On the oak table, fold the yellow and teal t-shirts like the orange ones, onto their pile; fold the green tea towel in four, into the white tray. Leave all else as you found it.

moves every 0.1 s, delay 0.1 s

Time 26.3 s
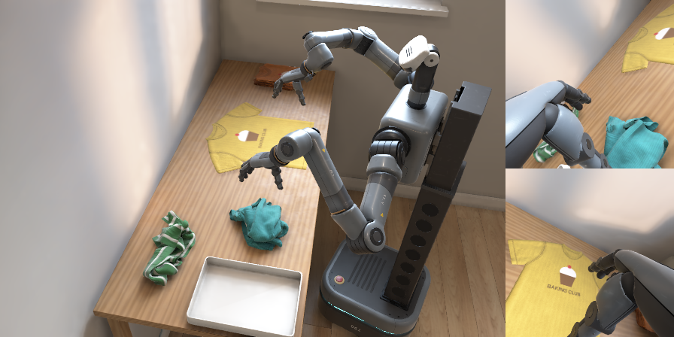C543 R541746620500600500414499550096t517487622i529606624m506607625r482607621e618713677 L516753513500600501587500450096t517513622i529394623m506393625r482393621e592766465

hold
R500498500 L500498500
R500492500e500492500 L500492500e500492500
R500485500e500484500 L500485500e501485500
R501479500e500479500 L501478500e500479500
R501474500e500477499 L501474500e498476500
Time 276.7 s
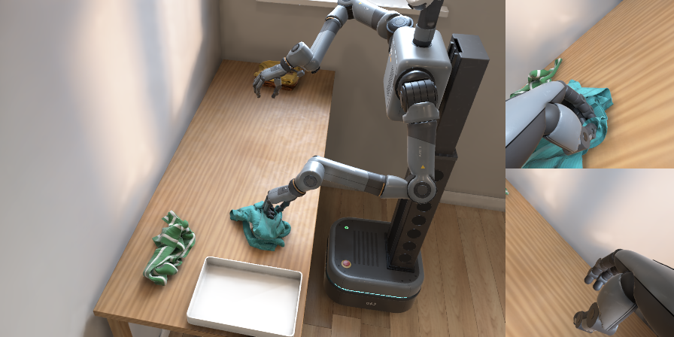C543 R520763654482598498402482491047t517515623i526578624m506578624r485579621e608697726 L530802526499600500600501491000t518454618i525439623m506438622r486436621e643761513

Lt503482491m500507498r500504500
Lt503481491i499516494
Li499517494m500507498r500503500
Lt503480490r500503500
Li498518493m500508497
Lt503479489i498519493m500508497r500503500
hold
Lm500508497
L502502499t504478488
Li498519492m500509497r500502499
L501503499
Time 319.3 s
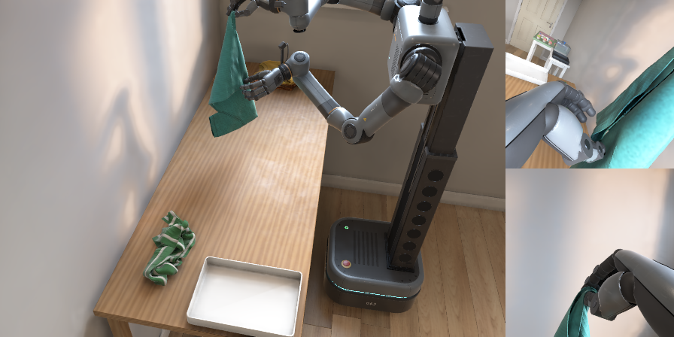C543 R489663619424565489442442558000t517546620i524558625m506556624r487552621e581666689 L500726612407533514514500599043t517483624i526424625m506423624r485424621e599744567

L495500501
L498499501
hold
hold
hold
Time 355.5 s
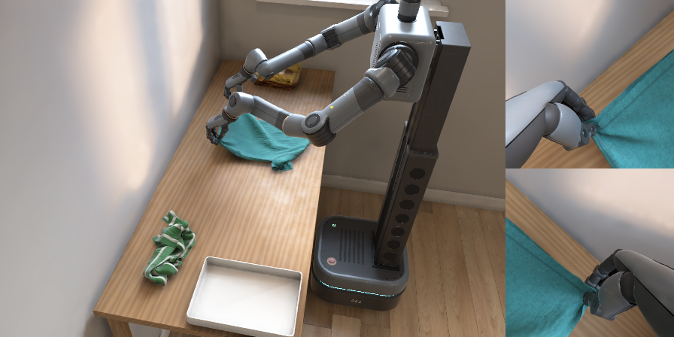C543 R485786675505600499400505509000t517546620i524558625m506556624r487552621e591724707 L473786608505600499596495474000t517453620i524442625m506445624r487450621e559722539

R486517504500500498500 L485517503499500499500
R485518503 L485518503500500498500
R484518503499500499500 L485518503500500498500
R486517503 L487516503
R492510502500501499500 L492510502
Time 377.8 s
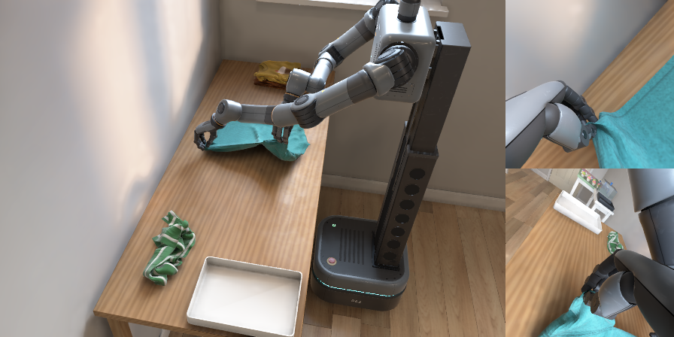C543 R537766585495600492450491414000t516547620i524558624m506556624r487553621e592736689 L461795610499600493594499465000t516455620i525441624m506442623r487447621e552715553

R502488514486500508500 L502496502501500500500
R502487513486500508500 L501495501
R501487512487500508500 L501496500501500500500
R500486513488500507500 L501495500
R500485514490500506500 L502494500
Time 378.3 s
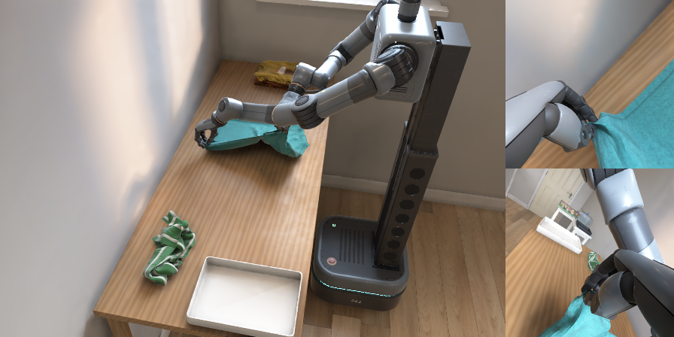C543 R538759591481593468453462420000t516547620i524558624m506556624r487553621e605739700 L462793611499600495594499465000t516455620i525441624m506442623r487447621e552714551

R500484514490500506500 L501492501
R500483514490500506500 L501492501
R499481515491500505500 L501492501
R499482514492500505500 L501493500
R500489509494500503500 L501495500
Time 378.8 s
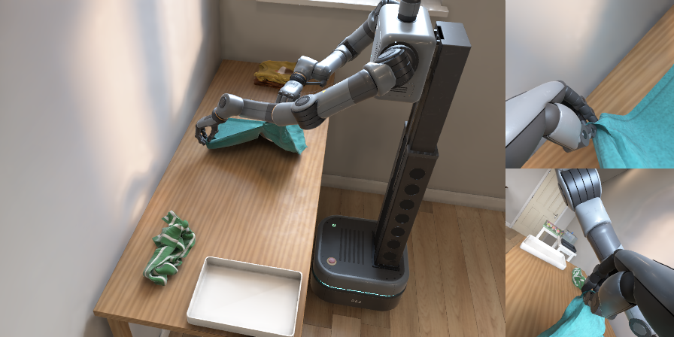C543 R537750598473584453458446427000t516547620i524558624m506556624r487553621e612738708 L462789611499600495594499465000t516455620i525441624m506442623r487447621e551713549

hold
R500500500
hold
hold
hold
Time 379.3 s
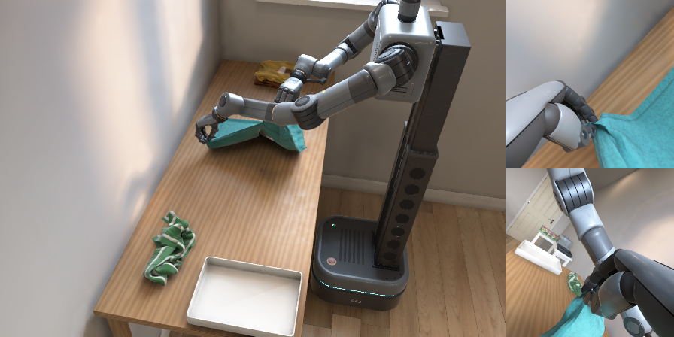C543 R537748599471582450459443429000t516547620i524558624m506556624r487553621e613737710 L463788611499600495594499465000t516455620i525441624m506442623r487447621e551713548

hold
R503504493503500499500 L501501498501500500500
R506510485505500497500 L502502495
R506512481506500496500 L502502493502500500500
R506512481507500497500 L501502493502500500500
R505512483507500497500 L501502493502500500500
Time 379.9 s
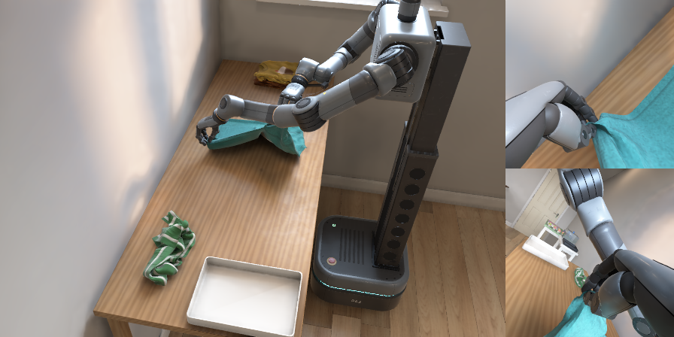C543 R539753593475587458456451425000t516547620i524558624m506556624r487553621e611740703 L463789609499600497594500465000t516455620i525441624m506442623r487447621e552713545

R505513484506500496500 L502503495
R504513485506500496500 L502503495501500499500
R504513484506500497500 L501503494502500499500
R503513483506500497500 L500503493
R502514483507500496500 L501504494
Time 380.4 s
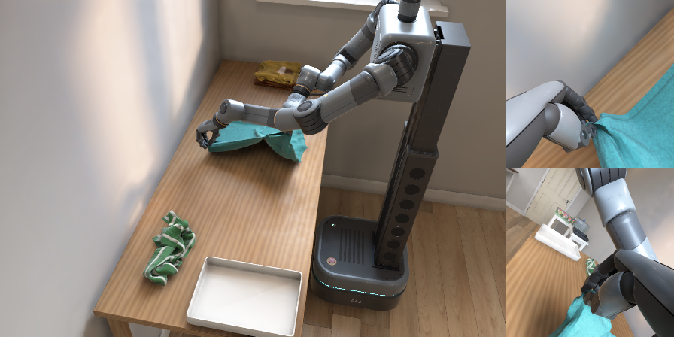C543 R542760585481592467454462420000t516547620i524558624m506556624r487553621e607743696 L464790606500600500594500465000t516455620i525441624m506442623r487447621e553714543

R502514484507500496500 L501504494
R502515484507500496500 L501504494
R501515484507500496500 L501504494e500498497
R501515484507500496500 L500504494
R500515485506500496500 L500504493
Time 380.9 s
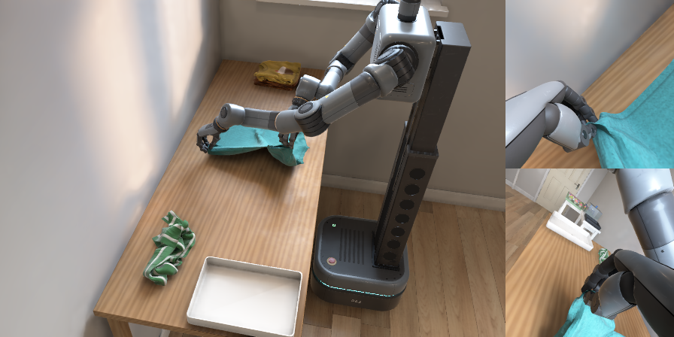C543 R543769576489598481451478416000t516547620i524558624m506556624r487553621e600743683 L464793602500600500594500465000t516455620i525441624m506442623r487447621e554714540

R499515485506500496500 L500505494
R498515485506500497500 L499505495
R497515486505501497500t505524487 L499504496
R496516487505501497500 L498504496
R495516487504501498500m500490496 L497504496
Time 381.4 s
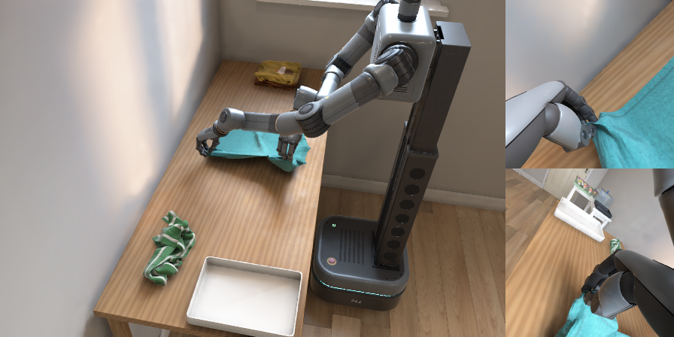C543 R542777569495599491449489414000t516547620i524558624m506556624r487553621e596742675 L464795600500600500594500465000t516455620i525441624m506442623r487447621e555714540

R494516486504501498500i498481492 L496504497
R493516487504502498500m500490495 L496504497
R493516487504502498500r500499500 L495504496
R493516487503501498500m500490495e487490484 L495504497
R492515488502501498500e484487488 L495504497
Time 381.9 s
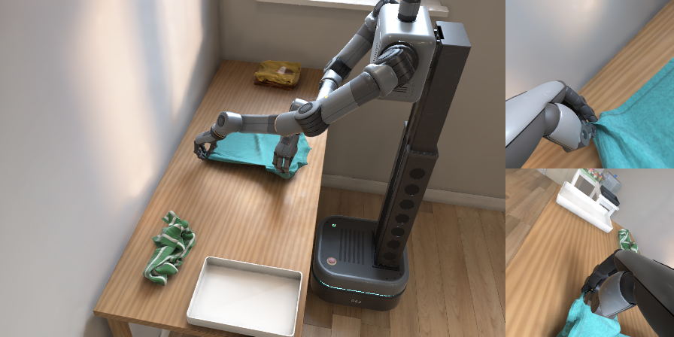C543 R538786562499600499447499415000t516547620i524557624m506556624r487552621e593740664 L462797597500600500594500465000t516455620i525441624m506442623r487447621e554715542

R491516490e486487490 L495505497
R491516490500502500500e488488489 L494505497
R491515490e489488488 L494504498
R490515490500502501500e491488486 L494504498
R490514492e493489486 L494504497
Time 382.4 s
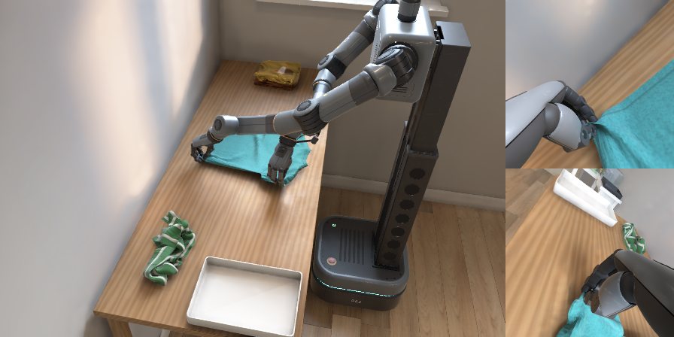C543 R533795556500600501445501417000t516547620i524557624m506556624r487552621e585733657 L459800596500600500594500465000t516455620i525441624m506442623r487447621e553716546

R494509495499501500500e496493491 L496503499
Re499498498
hold
R501500501
hold
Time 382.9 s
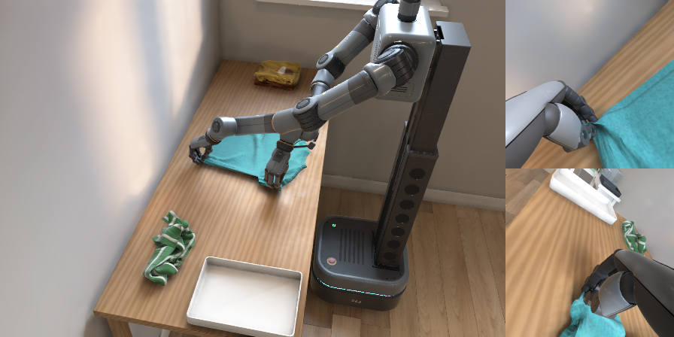C543 R531798554500600500444500417000t516547620i524557624m506556624r487552621e584729653 L457801596500600500594500465000t516455620i525441624m506442623r487447621e553716549

R500500500
hold
hold
R500490503496498503500e494498514 L500495502498500500500
R501481506493496505500e490497528 L500490504495500501500
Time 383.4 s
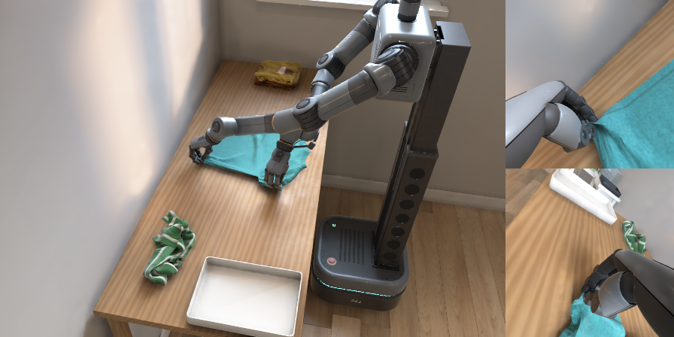C543 R531798554500600499444499417000t516547620i524557624m506556624r487552621e584730653 L457801595500600500594500465000t516455620i525441624m506442623r487447621e553716549

R502479510491495506500e493499532 L500489507494500501500
R502481511491495505500e499503530 L500491507494500501500
R504482513492496504500t505525486e502504529 L501492507495500501500
R505483514493496504500 L502493506496499501500
R506484516494497503500 L502494506496500501500
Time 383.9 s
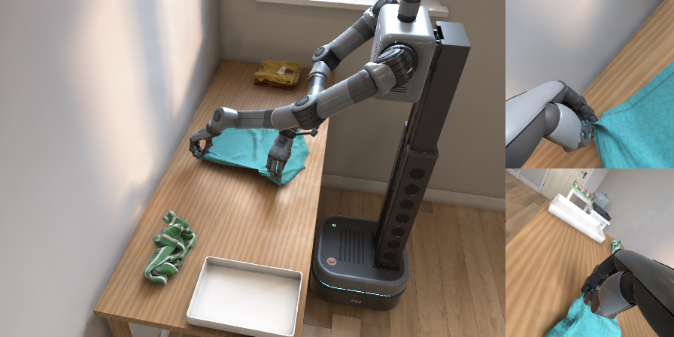C543 R532787560491598483452481414000t516547620i524557624m506556624r487552621e581730669 L457796598498599490594498466000t516455620i525441624m506442623r487447621e552714549

R506486518494497503500 L502495507496500501500
R506489519494497503500 L503496508497500500500
R507491520494497503500 L503496509497500500500
R507492520494497503500 L503496509496500501500
R507494521494497503500 L503497508496500501500
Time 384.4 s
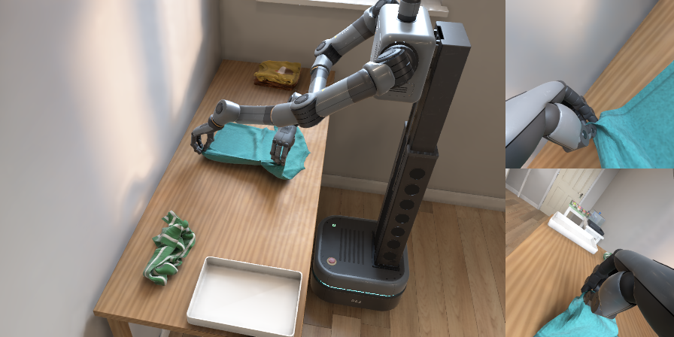C543 R536780570486594471459467415000t516547620i524557624m506556624r487552621e586731687 L459793603497598482594497466000t516455620i525441624m506442623r487447621e551713552

R507495522494497503500 L503498508497500501500
R507496522494497502500 L503498509497500500500
R507497522494497502500 L503499510496500500500
R507499522494496502500 L503500509496500501500
R507501522494497502500 L503500509497500501500
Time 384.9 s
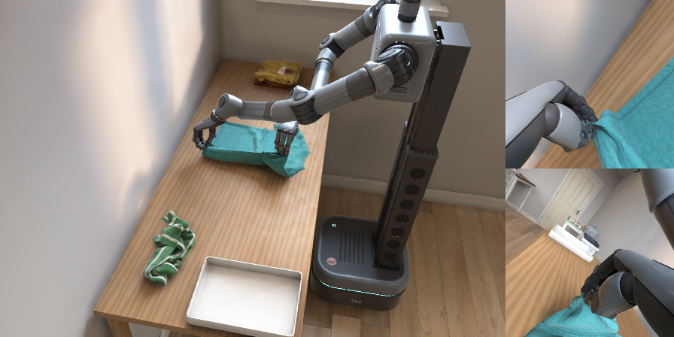C543 R539778582483590459466456417000t516547620i524557624m506556624r487552621e592730701 L460793607496597476594496466000t516455620i525441624m506442623r487447621e551713556

R507503522494497502500 L502500508497500501500
R507504521494497502500 L503501508496500501500
R507506522494497502500 L503502509496500500500
R507507522493497502500 L503502509496500500500
R507508520493497502500 L503502509497500501500
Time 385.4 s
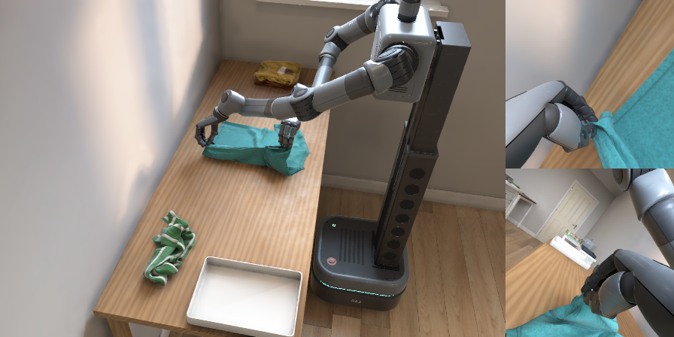C543 R542780593482584449472446420000t516547620i524557624m506556624r487552621e597728710 L461793611495595470594494467000t516455620i525441624m506442623r487447621e551714561

R506510520494497502500 L503503508497500501500
R506511519494497502500 L503504507496500501500
R505513518493497502500 L502505507496500501500
R505516518493497502500 L502506507496500500500
R505517516493496502500 L502506507496500500500
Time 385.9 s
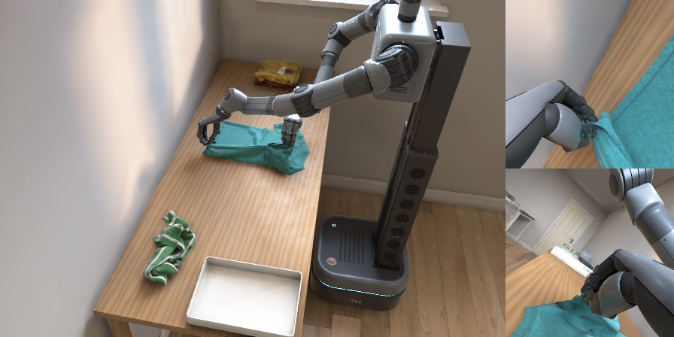C543 R546785603482576438479435427000t516547620i524557624m506556624r487552621e601725715 L463795615494593463594494467000t516455620i525441624m506442623r487447621e552715568

R505517514494496502500 L502506507496500501500
R503518512493497502500 L502507506496500501500
R503519510493497501500 L502506504497500501500
R502512505496498501500 L501503502
hold
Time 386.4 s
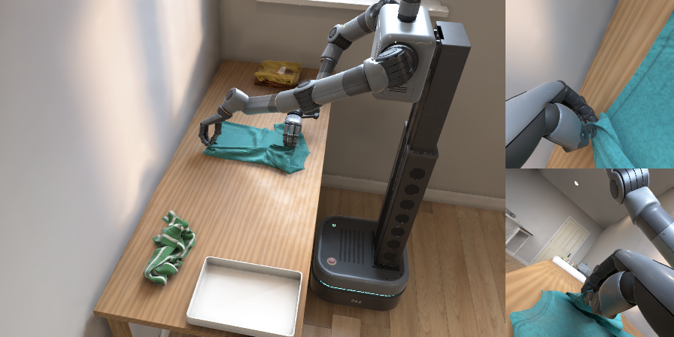C543 R548795609484567428485426434000t516547620i524557624m506556624r487552621e601727713 L464799618493590457594493468000t516455620i525441624m506442623r487447621e555717578

R500501500
hold
hold
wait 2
L500500500e497495500
Le494490500
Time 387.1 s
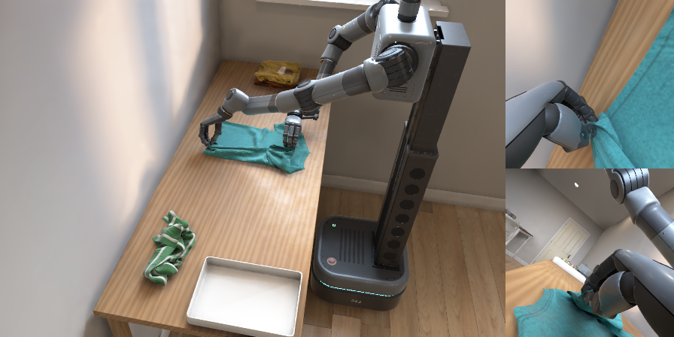C543 R548795609484567428486426434000t516547620i524557624m506556624r487552621e601728713 L464799618493590457594493468000t516455620i525441624m506442623r487447621e555717579

L500499501e493487500
L500499501500501500500e492487500
Le492486501
Le494486504
Le495486506
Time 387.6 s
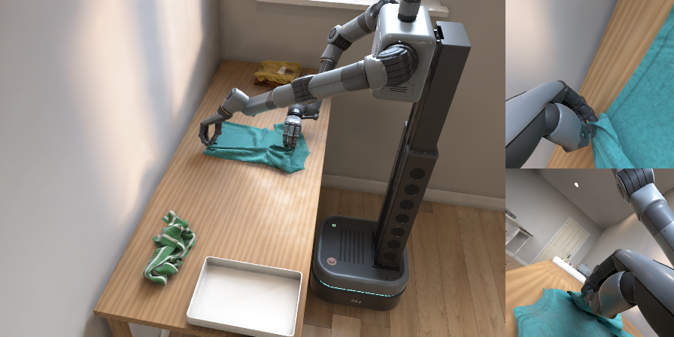C543 R548795609484567428486426434000t516547620i524557624m506556624r487552621e601728713 L464799618492590457594492467000t516455620i525441624m506442623r487447621e551709579

L500499501e496487508
Le497488510
Le499488512
L500499501e500489512
Le501491513
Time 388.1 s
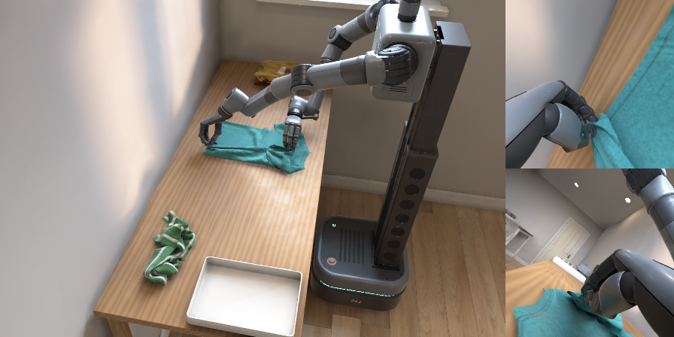C543 R548795609484567428486426434000t516547620i524557624m506556624r487552621e601728713 L464799618492590457594492467000t516455620i525442624m506442623r487447621e550703583

Le503493513
R502501504499500500500 L501500503498500501500
R505503509498500500500 L502501505496500501500
R506505512497500501500 L503502506495500501500
R505505512497500501500 L503501507495501501500
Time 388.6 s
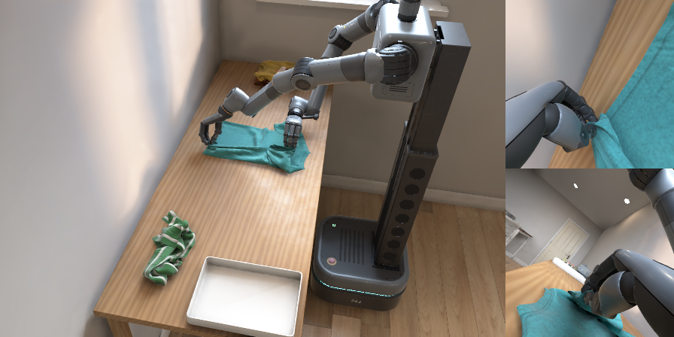C543 R548796611484566427486425435000t516547620i524557624m506556624r487552621e602728713 L464799619492589455594492468000t516455620i525442624m506442623r487447621e552703589

R505505512497500501500 L503501506495501501500
R505504511497499500500 L504500505495500501500e521527511
R504503507498499500500 Le515518508
L502500501
hold
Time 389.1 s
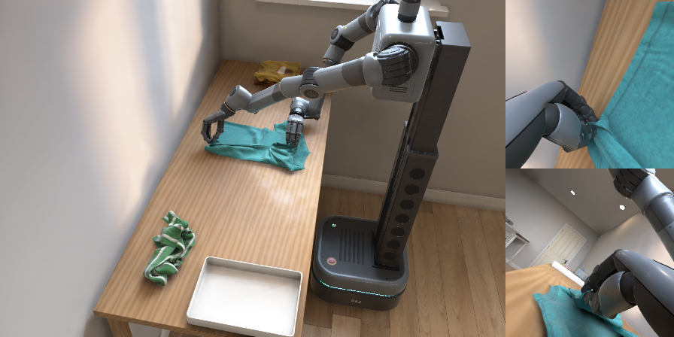C543 R551798617484562423487422439000t516547620i524557624m506556624r487552621e604729714 L466799622490585448594491468000t516455620i525442624m506442623r487447621e561714594

hold
hold
hold
Rt505522488i499483493m500491496r500501500 Lt505478489i499518493m500507497r500499500
Rt503507496i499493497m500498498r499507501 Lt503493496i499507497m500500499r499493501
Rt502488502i501505500m500508500r499511500 Lt501513502i501495500m500492501r499489500
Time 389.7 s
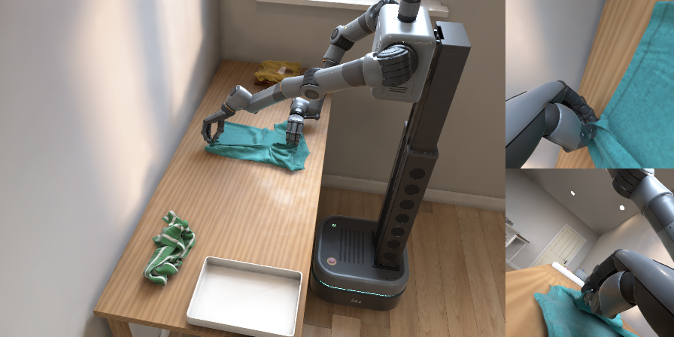C543 R551798617484562423487422439000t516547620i524557624m506556624r487552621e604729714 L466799622490585448594491468000t516455620i525442624m506442623r487447621e561715594

Rt501479503i501511500m500511500r499514500 Lt500521503i501489500m500489501r499486500
Rt501478504i501512501m500511501r499509499 Lt500523503i501487500m500489501r499489500
Rt500486502i501508501m500506501r499506500 Lt500514502i501492501m500494501
Rt500496500i500502500m500502500 Lt500504500i500498500m500498500
hold
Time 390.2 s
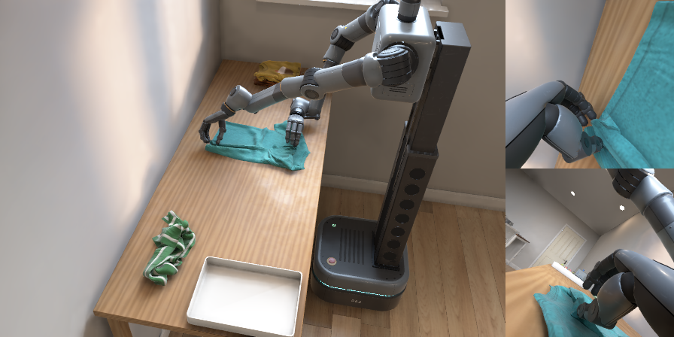C543 R551798617484562423487422439026t517525624i525568625m506568625r486567621e604729714 L465799622490585448594491468030t517477623i526430624m506430625r485431621e561715594

Rt500501500i500499500 Lt500499500i500501500
hold
Li500499500r500501500
Lt500496500i500502500m500501500r500506500
Lt501492498i500504499m500503499
hold
Lt500497500i500502500m500502500r500502500
Lt500501501i500499501
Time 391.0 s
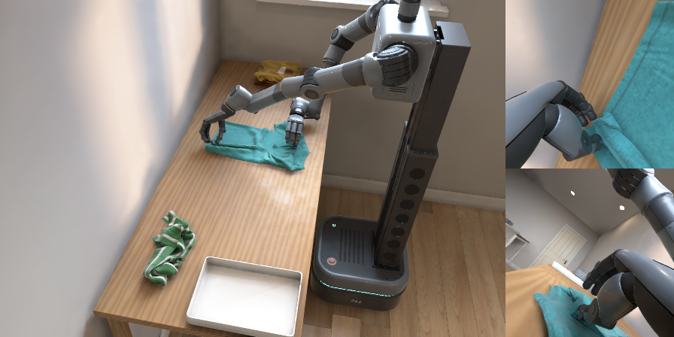C543 R551798617484562423487422439025t517526624i525567625m506568624r486568621e604729714 L466799622490585448594491468021t518470622i525434624m506432624r486435621e561715594

Lt499503501m500500501
Lt500501500i500501500m500501500r500502500
Li500501500
hold
Lt500501500r500501500
R500499501t500499500i500501500r500501500 L499499500e498496499
R501495507501501500500 L498495503502500500500t500502501i500499500m500499501r500499500e483474495
R503491513 L499490504506500499500t500503501i500497500m500497501r500495500e470453490
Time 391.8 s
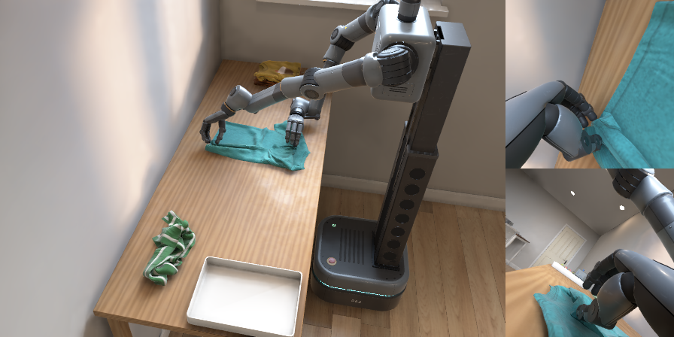C543 R551797617484562423487422439026t517525624i525568625m506568624r486568621e605728716 L465799622490585448594491468022t517472623i525434625m506434624r486438621e558710593

R504489516502500500500m500501500 L501485503508500498500i500498500m500498500r499493500e472450488
R505487519504502499500 L504482500509500497500t500504500i500497500m500497500r499492500e477453483
R505484523507504497500 L506479497510500497500e479456476
R504482524509506496500 L510478491511501497500m500498500e480457466
R501482524511507496500 L514479485511501497500e483462456
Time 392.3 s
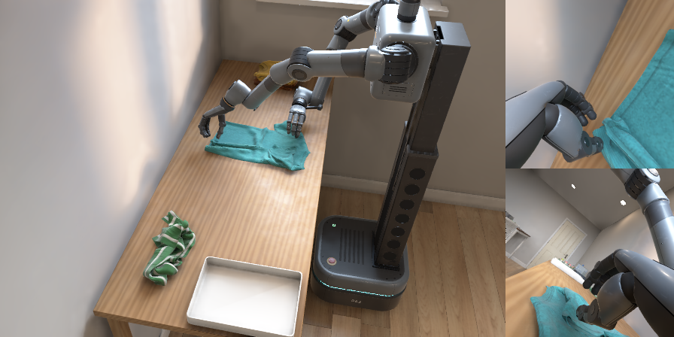C543 R553791627482568428483426435027t517525624i525568625m506569625r485569621e609720724 L466792623493591460594493467030t517476624i526430625m506430625r485430621e547689586

R499483523512508496500 L517479481511501497500e486470447
R497483522512508496500e511485510 L518480479511501497500e492479441
R497484521512508496500e515476514 L518482478511501497500e498488439
R497485521512508496500 L517485478511502497500e502494445
R495486519510509495500 L516486480508503498500
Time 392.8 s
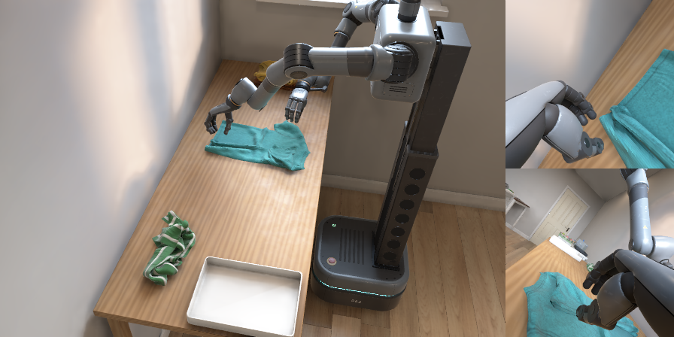C543 R552783640479583448468444424027t517525624i525568625m506569625r485569621e618706735 L476781614496598480593496463031t517477623i526430625m506429625r485429621e542675558

R494487517508511494500i500501500r500501500 L514488483505503498500
R494488517507511493500 L513489485503504499500
R493489518507511493500t500499500m500501500 L513490486502504499500
R491488517508511493500 L513490486502504499500
R490488515508511493500 L513490485502504499500
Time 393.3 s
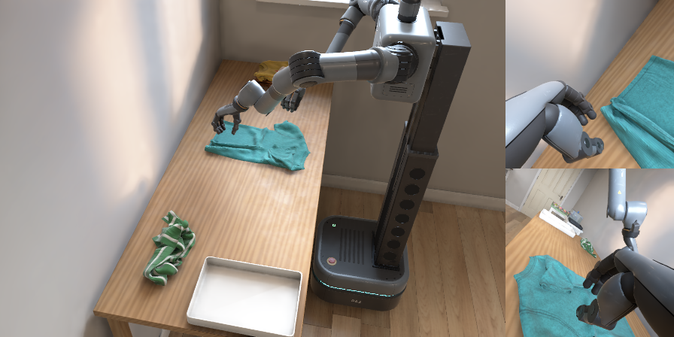C543 R548776651481592466448461424028t517525624i526569625m506569625r485570621e625698739 L484774606497599490590498457031t517477623i526430625m506429625r485429621e545670539

R488488515507511494500 L513491486502504498500
R488489515507511494500t500499500i500501500r500501500 L513492486502504498500
R486490515508511493500 L512492487502505499500
R486491513507511493500 L512492488503505499500
R484491512507511493500 L512494488503504499500
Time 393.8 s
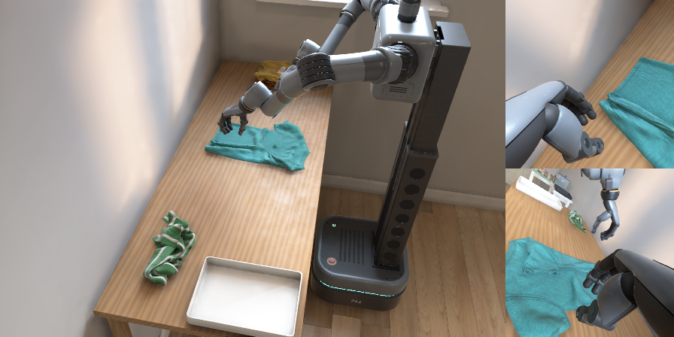C543 R541770660488598485427481434030t517524624i526570625m506570625r485570621e624692740 L492768598498600495586499449031t517477623i526430625m506429625r485429621e552665525

R483491512508511493500m500501500 L512495487502504499500
R482492511508511493500 L511496488502504499500
R483493510507511494500 L510497489502504499500
R488495507505507496500 L507499493502503499500
L504500497
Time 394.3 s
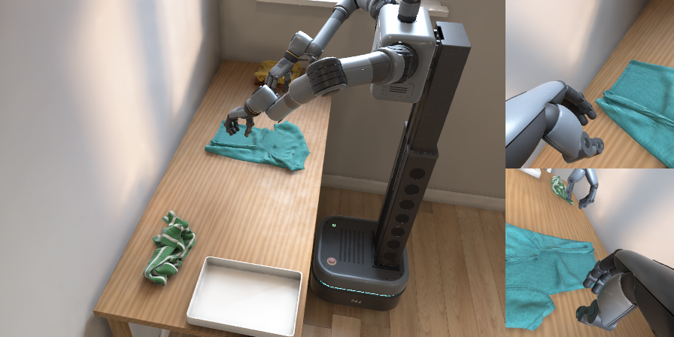C543 R533766666498600498414498448031t517523624i526570625m506571625r485571621e617691739 L497766593499600499582500443031t517477623i526430625m506429625r485429621e557664518

hold
R501500500500500500500
hold
Rt500499500i500501500m500501500r500501500 L499500501t500498500i500502500m500502500r500503500
R494501500500503500500 L492505507500504502500t500496500m500501500
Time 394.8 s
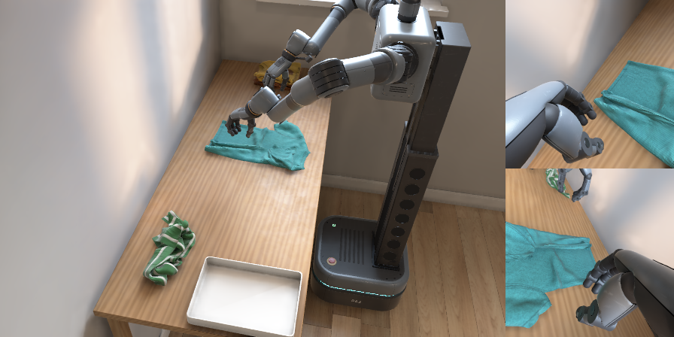C543 R532765667500600500413500450031t517523624i526570625m506571625r485571621e616691738 L498766592500600500582500442031t517477623i526430625m506429625r485429621e558664517

R487503502500507500500t500498500i500501500r500501500 L483512516500508505500t500499500i500501500m500501500
R482505504500508500500i500501500m500501500r500501500 L478517521500510507500t500498500i500501500m500501500r500503500
R479505504500508500500i500501500r500501500 L477518521500511507500t501489498i499507499m500504499r500505500
R478505504500509500500t500499500i500502500m500501500r500502500 L478519519500511507500t500497500i500504500m500504500
R478506504500509500500t500499500m500501500 L480519517500511507500t500497500i500504500m500505500r500505500
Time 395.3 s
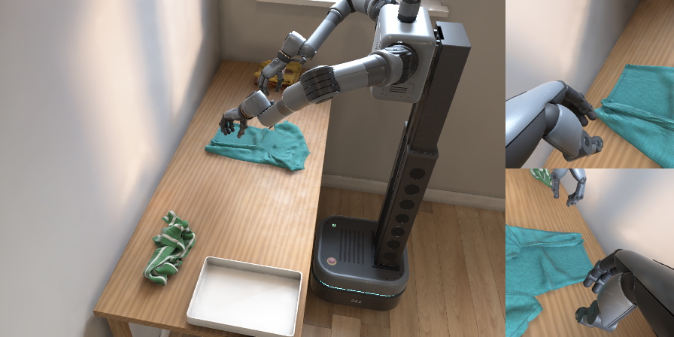C543 R525767668500600500408500460034t517522624i526572625m506572625r485572621e612695736 L489772600491600500572506431024t517473623i525433625m506432624r486434621e553673523

R477506504500508500500t500498500m500501500 L481521515501511507500t499500501i500503500m500504500
R475506504500508501500m500501500 L481521514501511507500t499498500i500504500m500505500r500503500
R473508505500509501500 L480523513500511507500t500497500m500504500
R471509506500510500500 L479525512499511507500t501494498i500503499m500502499r500502500
R469510506500511500500e480511485 L481527510499510507500t500501500i500501500m500501500
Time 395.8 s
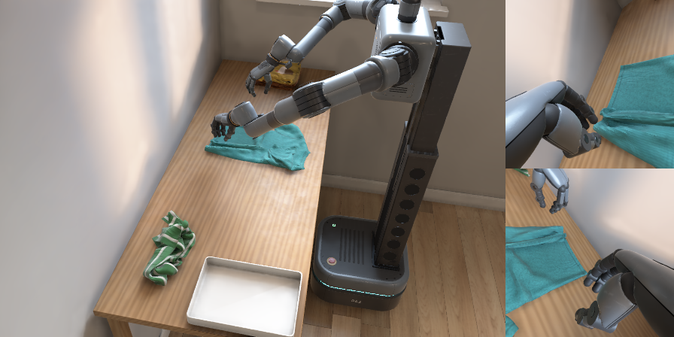C543 R512771671500600500403500476037t517520624i526573625m506573625r485574621e605702732 L478783608479598503555514418013t517468623i525439624m506439624r486439621e550692531

R467511506500511501500e479511483 L483528509499510507500t500499500i500501500
R468512506500512501500 L490530507499508506500t501491498i500505499m500503500
R471513505501513500500 L497531505t502481493i499511496m500506498
R482509503501509500500 L501521503500501501500t500501501i500499501m500501500
L501508501m500498501
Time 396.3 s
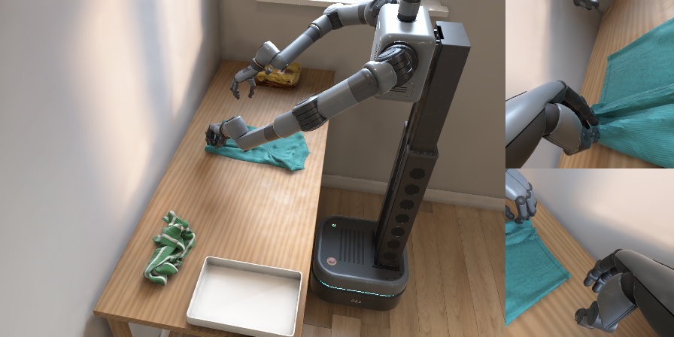C543 R495777674501600500400501498037t516520624i526573625m506574625r485574621e594709722 L470799613470595505540517410000t518458621i524445623m506442624r486440621e552711542

R500499501 L501500500500500501500
R501499501500500501500 Li500498500
hold
L499500500
hold
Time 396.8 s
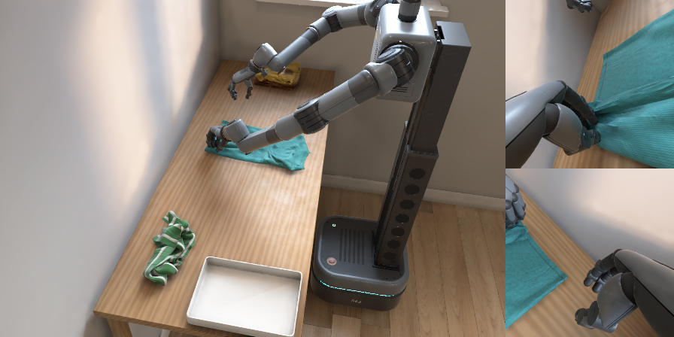C543 R493778674500600500400500501037t517520624i526573625m506574625r485574621e593710721 L471801613469595505540518410008t517465623i525441624m506441625r486440621e553714543

hold
R500499500
hold
hold
hold
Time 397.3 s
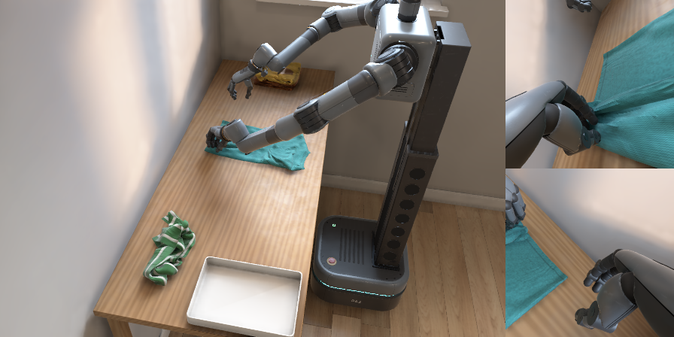C543 R493778674500600500400500501037t517520624i526573625m506574625r485574621e593710721 L471801614469595505540518410008t517465624i525441624m506441625r486440621e553714543

L502500508
L505500516
L507501520
L506501519500501500500
L507500521
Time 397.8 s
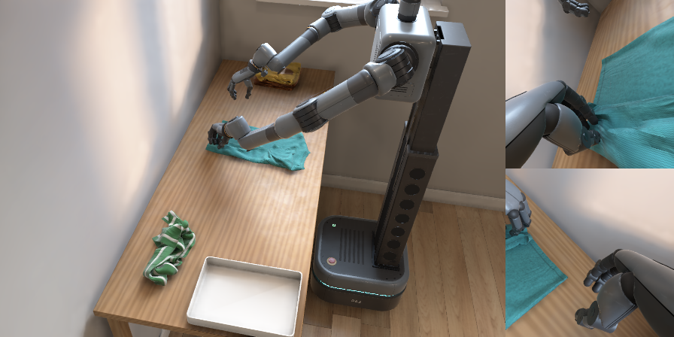C543 R493778674500600500400500501037t517520624i526573625m506574625r485574621e593710721 L473802621470595506539518410009t517466624i525441624m506441625r486440621e553714547

L506500520
L507500521
R500500500 L506499518t500501500r500499500
L507498514
L507496509t500502500i500498500m500498500r500498500
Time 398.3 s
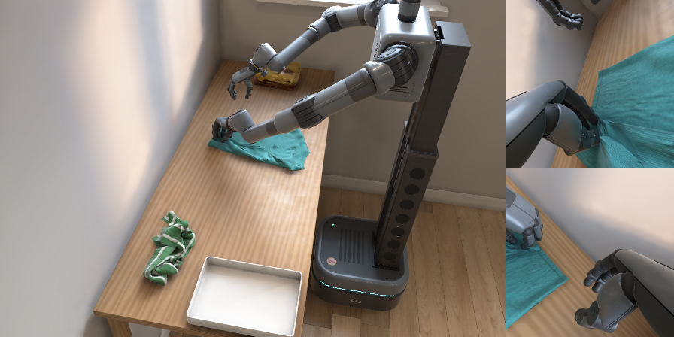C543 R493778674500600500400500501037t517520624i526573625m506574625r485574621e593710721 L476801631470595506539518410009t517466624i525441624m506441625r486440621e552715551

L508490505
L510484503t500502500i500497500m500497500r500498500
L511480501
L511478500t500502500i500498500m500498500r500498500
L511480500499501499500
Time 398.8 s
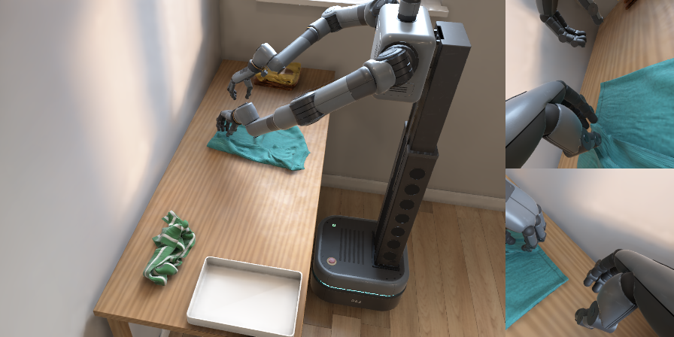C543 R493778674500600500400500501037t517520624i526573625m506574625r485574621e593710721 L481794633469595506539518410015t517468624i525438624m506438625r486438621e550709547

L512484499499502497500t500502500i500498500m500498500r500498500
L512486498499504496500
L512487498498505495500t500502500i500498500m500498500r500498500
L512487498498506494500
L513487498498505494500t500502500i500498500m500498500r500498500
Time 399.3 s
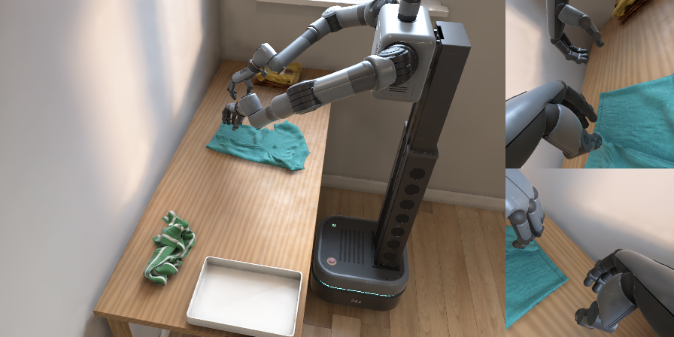C543 R493778674500600500400500501037t517520624i526573625m506574625r485574621e593710721 L488786632476597505534513407020t517471624i525435624m506435625r486435621e546696543

L514487498498505495500t500502500
L515488498498505495500t500502500i500498500m500498500r500498500
L515489496498505494500t500502500
L516489497498505494500t500502500i500498500m500498500r500498499
L516489497498505495500
